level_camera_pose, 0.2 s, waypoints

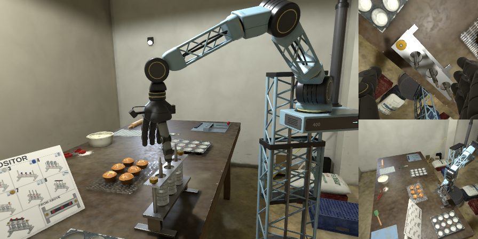R -82 266 816, -2 100 6, -41 -6 91, 148, tips 0 -87 177, 30 84 179, 0 84 179, -30 85 179. Base. Camera 566, -1 20 98, 100 3 0
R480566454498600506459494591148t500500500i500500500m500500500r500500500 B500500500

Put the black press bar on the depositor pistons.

R479563457499600506465494593130t500510499i500490499m500490499r500490499 B500500499
